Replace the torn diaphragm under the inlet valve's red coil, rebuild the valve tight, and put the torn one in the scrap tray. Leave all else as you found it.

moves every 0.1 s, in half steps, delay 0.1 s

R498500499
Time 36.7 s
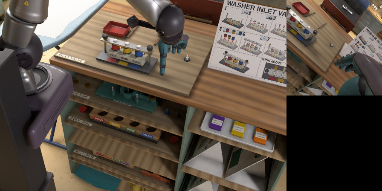C543 R524664469500600500526500597096t515488623i521606624m504606625r487607622l472604602e455556453

B505499499
B518498497
B534496495
B546495494
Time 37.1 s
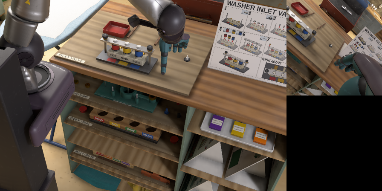C543 R527664474500600500527500596096t515488623i521606624m504606625r487607622l472604602e458556460

B551494493
B547494493
B536495495
B520497497
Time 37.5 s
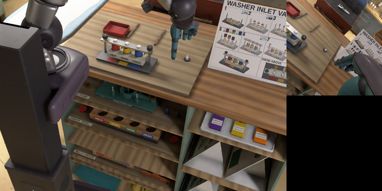C543 R536665492500600500528501596096t515488623i521606624m504606625r487607622l472604602e466556477

hold
hold
hold
hold
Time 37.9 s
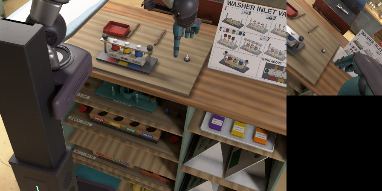C543 R536664491500600500529500596096t515488623i521606624m504606625r487607622l472604602e466556478

hold
hold
R498498499
hold
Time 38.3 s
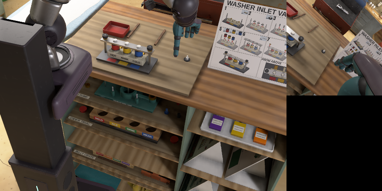C543 R537664492500600500529500596096t515488623i521606624m504606625r487607622l472604602e466556478

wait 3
Rr500499500
Ri501500500m501500500r500480501l501492504
Ri502500500m502500500r501448487l503463506
Rr502437457l507439486
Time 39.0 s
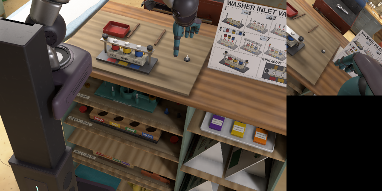C543 R537664492500600500529500596096t515488623i522605624m504606625r487594623l472599605e466556478

Ri502500500r502458447l506446460
Rr502486460l505473455
Rr501499487l501496473
Rr500500498l500500491
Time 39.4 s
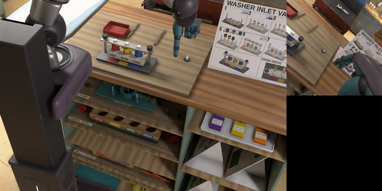C543 R537664492500600500529500596096t515488623i524605624m506606625r490540569l479538567e466556478

R496502502t500505501i500493501m500494500r500500497l500500495
R485514511500504500500t500512501i500485501m500488500
R471532526500510500500t500512501i500486501m500488500
R452552544500516500500t500513500i500489500m500488500
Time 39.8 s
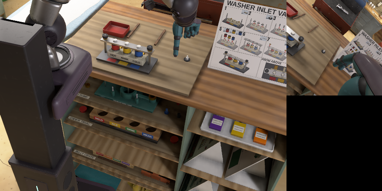C543 R536665493500600500530500596085t515496624i524594626m506598625r490540566l479539560e466556479

R437568558500520500500t500512500i500489500m500488500
R429578567500524500500t500513500i500489500m500488500
R424584570500526500500t500513500i500489500m501488500
R422586569500526500500t500511500i500489500m501488500
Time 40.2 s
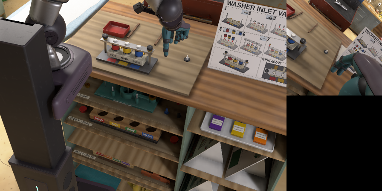C543 R527676502500600500540500592056t515511624i524580626m506583625r490540566l479539560e464556481

R420588568498526499500t500509500i500495500m500493500
R421586566498526499500t500502500i500496500m500495500
R424582563500524500500t500502500m500497500
R435568551500522500500i500497499
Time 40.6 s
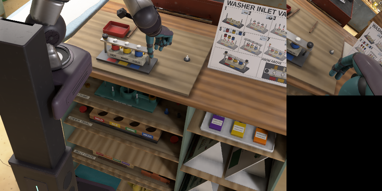C543 R515689514500600501552499585038t515520624i524573626m506573625r490540566l479539560e468558487

R450554538500516500500t501511498i499493498m500494498r500500498l500501498
R469532522498512499500t500504499i500498499m500498499r500500499l500501500
Rt499500500i500502500m500501500r500500501
Rt499496501i500504501r500500501
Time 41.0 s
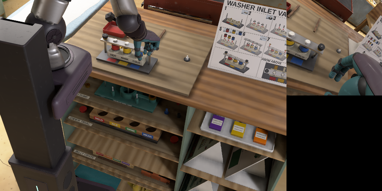C543 R507698520500600500559500580027t516526623i523568624m507569624r490540565l478539559e470562495

R498502499
hold
hold
R503500512500526500500
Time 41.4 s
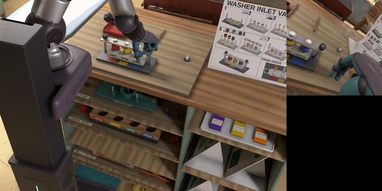C543 R507698520500600500560500580034t515523624i523571625m507572625r490540566l478540560e470562496

R507502525500552500500
R508504536500576500500
R509506542500586500500
R508506543500592500500
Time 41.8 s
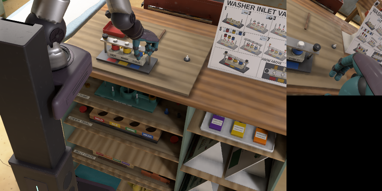C543 R508699523500600500575500566034t515523624i523571625m507572625r490540566l478540560e465562502

R508506543500592500500
R508504543501592498500
R507504545501590498500
R508502553502594497500e283654641
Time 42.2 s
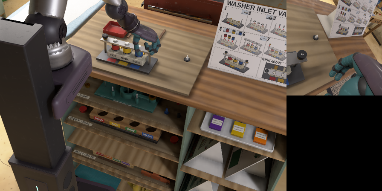C543 R509700529499600499598501521034t515523624i523571625m507572625r490540566l478540560e446568520

R509500562502602497500e300686624
R514498565501612496500
R516498566499624494500
R517502567498634496500
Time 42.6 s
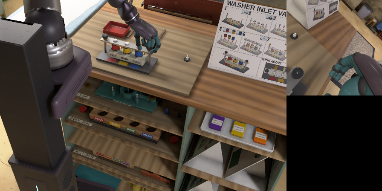C543 R511701539499600501592502460034t515523624i523571625m507572625r490540566l478540560e413601544

R517506567498638499500
R517508562497636500500
R515508551497616500500
R513504537497592500500
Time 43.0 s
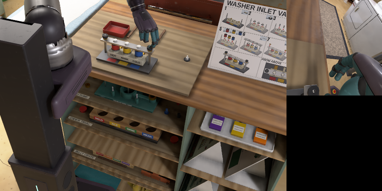C543 R513702549500600501549501413034t515523624i523571625m507572625r490540566l478540560e417618551

R507502520499556502500
R507500508500530503500
hold
hold
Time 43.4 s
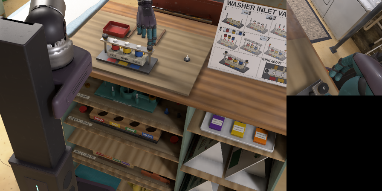C543 R515703554501600500512500401034t515523624i523571625m507572625r490540566l478540560e429623554

hold
hold
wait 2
R501498496
hold
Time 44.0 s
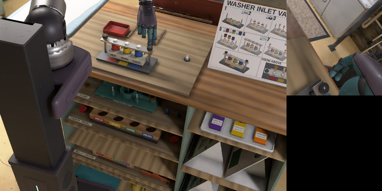C543 R515703554500600500510500401034t515523624i523571625m507572625r490540566l478540560e430623554

hold
R502498497
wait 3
R500502497
R500514497
R498528496
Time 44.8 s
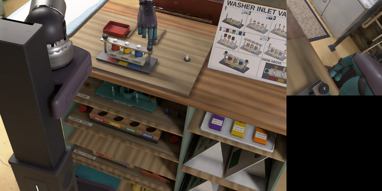C543 R515703554500600500510500401034t515523624i523571625m507572625r490540566l478540560e430623554

R498538496
R498542496t500506500i500496500m500496500
R500536497
R500530497i500496500m500496500
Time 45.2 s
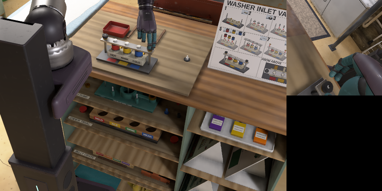C543 R515709554500600500510500401030t515525624i523570625m507570625r490540566l478540560e431626554

Rt500504500i500496500m500496500
Rt500504500i500496500m500496500
Rt500499500i500496500m500496500
Ri500496500m500496500
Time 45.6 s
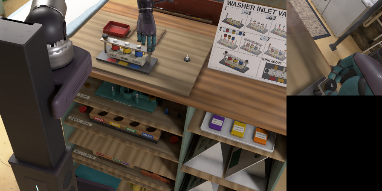C543 R515711554500600500510500401021t515529625i523565625m507565625r490540566l478540560e431628554

Ri500495500m500495500
Ri500501500m500498500
Rt501512497i500496498m500497498r500500499l501500499
Rt502524493i499491497m499492496r500500497l501500497
R501500498500488500500t503530488i498486495m499488494e486506499
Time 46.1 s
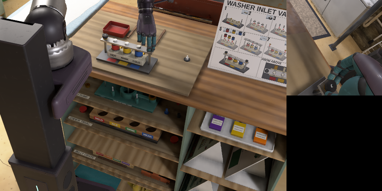C543 R515712554500600500510500401018t515529624i524562625m507562625r490540565l479540559e431628554

R502500497500466500500t503528489m499487494r500500497
R501500496501434498500i497486495m500487494r500500497l500500498
R501498496501398498500l500500498
R502498497501372498500t502527489r500500497l500500498e407458479
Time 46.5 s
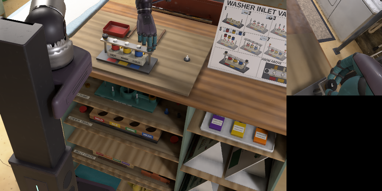C543 R515712554500600500525500403015t516531624i524562625m506561624r490540562l479540556e427627554

R502498497498356499500r500500497l501501498
R501500498498350499500
R502500497498348499500r500501498l500501498
R502502494500354497500
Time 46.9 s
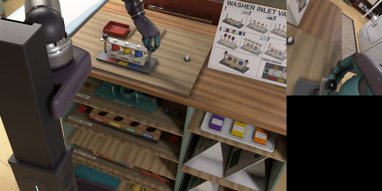C543 R515712553498600501588502453016t516531624i523562625m507561624r490540559l479541553e417611549

R502500494498364496500
R501500496501372496500t500528488m499489495r499501498l500501498e727336394
R500498500502378497500
R499498502504378498500t496529489m499491497
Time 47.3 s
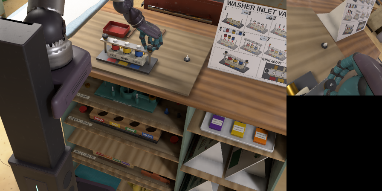C543 R515712553499600498599501515015t519530624i523562625m507559623r490541557l479541552e439588540

R499498502504382501500t499528489m499489496r500502499
R499498502504390501500
R500498500503398502500
R500500500503404502500i498485495m500487494
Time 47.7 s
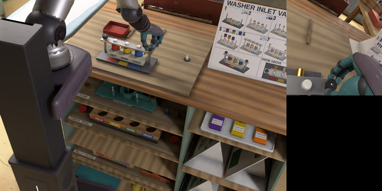C543 R515712553501600498570501571015t518532624i523562625m505560625r490543556l478542551e470577521

R501500498503416502500
R501498498502426501500t503527490e607524378
R501498498503436500500e575524411
R501498498501440498500e541518458
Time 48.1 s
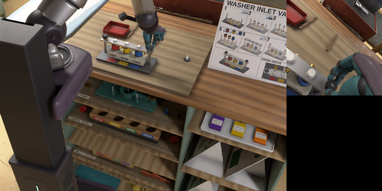C543 R515711554500600500525500597015t516531624i524561625m505560625r490543555l478542551e494579497

R501500498501440498500e510514510
R500500500500418500500t504528489e487518558
R500500500500390500500
R498500499497368500500
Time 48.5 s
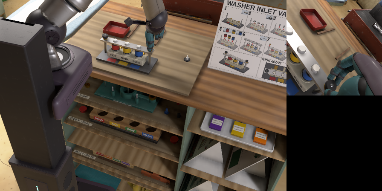C543 R515711554501600501487499599015t519530624i524561625m505559624r490543555l478542551e494582501

R498500496494354501500
R496500495494350501500
R498500493496348499500
R499500492497348500500t500530488m500490495e479572596
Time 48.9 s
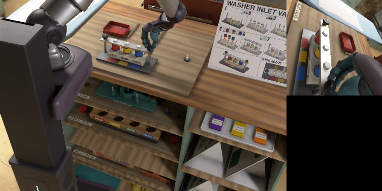C543 R515711554501600501421500561015t520530624i524561625m505558624r490543555l478542551e495590512

R500500493497348500500e444574620
R500500493496348499500e415576636
R499500494497346498500e388574636
R501500496497346498500e366572628
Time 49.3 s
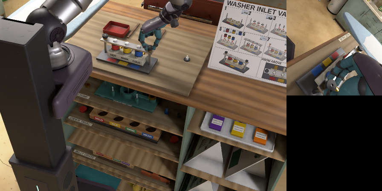C543 R515711554500600501400500494015t519530624i524561625m506559624r490543555l478542551e488598526

R501500496498346499500e348568616
R502500497497346498500e331566602
R502500497497346498500e314562584
R502500497497346498500e301568568
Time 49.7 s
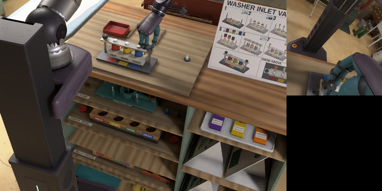C543 R514711554500600502437501422015t518530624i524561625m506559624r490543555l478542551e466608544

R502500497497346498500e296572548
R504500498497346498500e294576527
R504498498498346496500t500525491i498489496m500492496e309564506
R506498499498368496500t499511497i499495498m500497498e353544494
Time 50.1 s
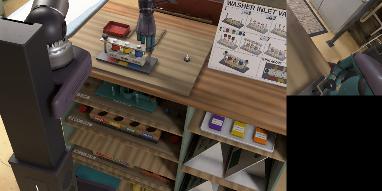C543 R514712553499600501524501403014t520530624i524561625m506558624r490543555l478542551e428619553

R506496499498400496500t499499500i499500500m500501500
R504498501498454496500t499497500i500502500m500503500
R504498501500506497500t499495500i500504500m500504500
R504500501501560498500t496494500i500507500m500509501r500498504l500499503
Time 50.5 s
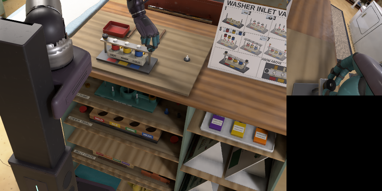C543 R514711553499600500567500425020t521528624i524564625m506561624r490543555l478542551e417622551

R504500501501604498500t495496500m500508501r500499503
R504500501501632498500t496498500i500503500r500498507l501498506
R503498500500646500500t498501500r500499504l500499503
R502498497500650500500t499501500
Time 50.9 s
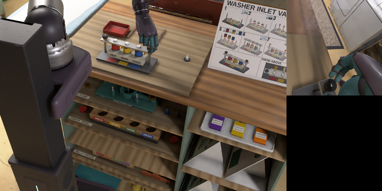C543 R514712554500600501529501404031t516523624i524570625m506569625r490541559l478540554e426626554

R502496497499652502500r500500502l500500502
R502498497499652502500m501500500
R503498500500652503500r500500502
R503496500502652501500r500500502l500500502e613468471
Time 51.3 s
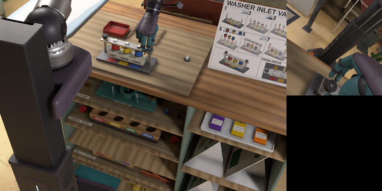C543 R514712553501600500442501419030t516524624i524570625m506569625r490541564l478540558e451628553

R503496500502652501500r500500502
R501496498502654501500
R503496500502654501500l501499501
R502498501503654502500
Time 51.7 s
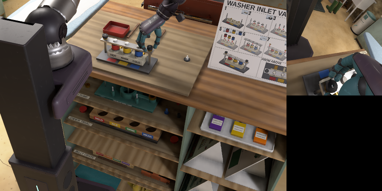C543 R515712553501600499403501477030t516524624i524570625m507569625r490541566l478540559e462624550

R503498500503654500500
R501498498503654500500
R501496498503654500500
R501498498502654501500
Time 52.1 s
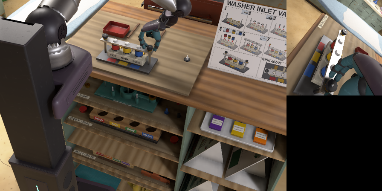C543 R515712554500600500424501565030t516524624i524570625m507569625r490541566l479539560e463613547

R502498497502654501500
R501498496500652500500e420444501
R499498494500652500500
R499498494501652498500
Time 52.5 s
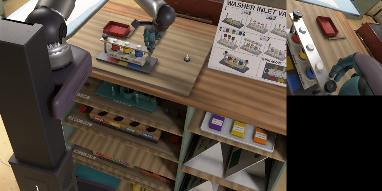C543 R515711554499600500496500600030t516524624i524570625m507569625r490541566l479539560e453603546

R499498494501654498500e382456495
R499498492498654499500
R499498492498654499500
R498498493498652499500
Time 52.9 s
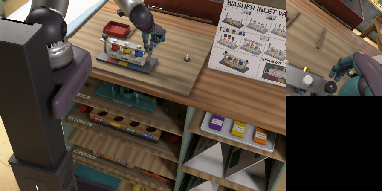C543 R515712554499600500564500577030t515524624i524570625m507569625r490541566l479539560e441598545

R499498494500652497500
R498496496500652497500
R495498496498652499500e534484490
R494498498499652502500
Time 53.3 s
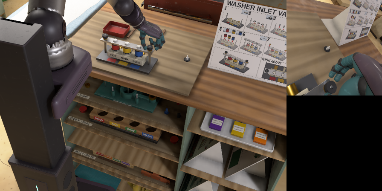C543 R516711553501600501600499495031t515523625i524570625m507569625r490541566l479539560e437589541

R494498498499654502500i500497500m500497500
R494498498498654503500i500495500m500495500
R493498500499650504500
R494500501499630504500i500495500m500495500
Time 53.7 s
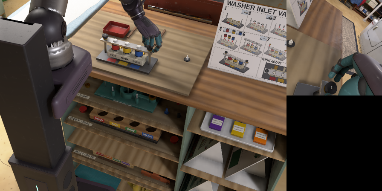C543 R516711553502600501563500423028t515524625i524566625m507566625r490541566l479539560e445595543

R494500501499604504500i500495500m500495500
R497498500498568503500i500495500m500495500
R500498500499536502500i500495500m500495500
Rt500504499i500499499m499499499
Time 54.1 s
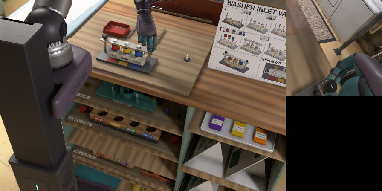C543 R515711553501600500514500401022t515524624i524561626m507561625r490541566l479539560e453601545

Rt501512497i499495498m499496497r500500498l500501498
Rt502522494i498491496m499491495r500500497l500500497
Rt503528490i497486495m499487494l501500497
Rt503526491r500500497l501500497
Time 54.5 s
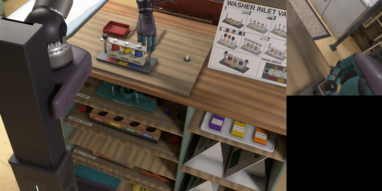C543 R515711553500600500510500401017t515528624i524561625m506560625r490541564l479539558e453601545

Rt503526490i497484494m500486494r500500497
Rl500500498
R498496499r500500497l500500498
Rl500500498
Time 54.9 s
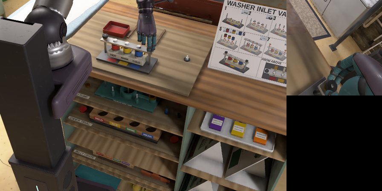C543 R515711553500600500510500401016t515529624i524560625m507559625r490540561l479539555e453601545

hold
Rr500501498l500501498
hold
hold
R500498497500478500500t502524491i498485494m498487494r499501499l500501499
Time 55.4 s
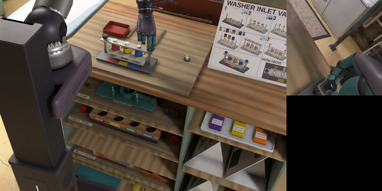C543 R515711553500600500510500401016t516529624i524561625m507560625r491541557l479540552e453601545

R500498497500452500500t501521493i498486495m498488495r499501499e476476492
R500498497500414500500t501519494i498487496m499490496l500501499
R500498497500384500500t501518494i497489496m500491496r500501499
R500496497500362500500t500517495
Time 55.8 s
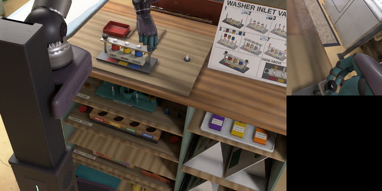C543 R515711553500600500546500411015t516529624i525559625m506559625r490542556l478541551e448596544

R500496500500352500500t500517495i497491497m500492497r500501499
R500498500500348500500t500517495i498491497m500493497
R498498499498346499500t500517495
R498498499500346500500
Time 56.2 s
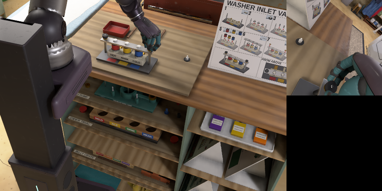C543 R515711554500600500592500462016t516528624i524559625m505558625r490543556l478542551e440590541

R496498499500348500500t499517495i499492497m500494497e455534521
R495498496500348500500
R495498496500348500500
R495498496500348500500
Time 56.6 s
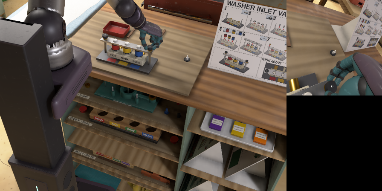C543 R515711554500600499585500552016t515528624i524559625m505559625r490543556l478542551e434595544

R498498496502348501500e592558523
R499498494502348501500
R499498494502346501500
R499498494502346501500e608554502
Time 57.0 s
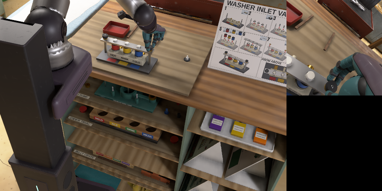C543 R515711554501600499530501596016t515528624i524559625m505559625r490543556l478542551e444601547

R500498493502348501500
R502498494500348503500
R502498494500348503500e563566502
R501498496500348503500
